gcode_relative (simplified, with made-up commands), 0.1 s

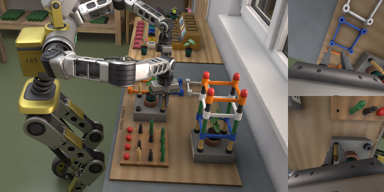R 476 -200 97, 1 0 -100, -100 -8 -1, 14. L 537 101 141, 0 0 -100, 0 -100 0, 30. Base. Camera 221 -1229 854, 13 82 -56, 99 -14 3

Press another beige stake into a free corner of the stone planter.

T1 G91 G1 X0.9 Y0.3 Z7.0 A0.0 B0.0 C0.0 S0.0
